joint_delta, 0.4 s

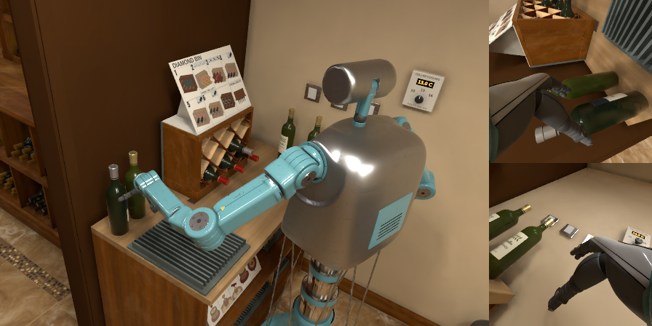R joints -27 36 -22 95 -96 -81 129, 308 -461 121, 69 -63 -35, 30 -20 93, 96, tips 15 -11 123, 21 105 125, 4 105 125. L joints 13 61 -8 85 77 -33 -81, 546 523 215, 63 44 -64, -58 82 0, 96, tips 15 8 124, 21 -102 125, 4 -102 126. Torso joints 427. Base. Camera -536 944 1053, 64 -56 -52, -61 -78 10

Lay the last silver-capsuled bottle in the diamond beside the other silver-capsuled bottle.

R500500500500500500499500t500500501i500500500m500500500 L528486492455560483406499t500500500i500500500m500500500 B500500500
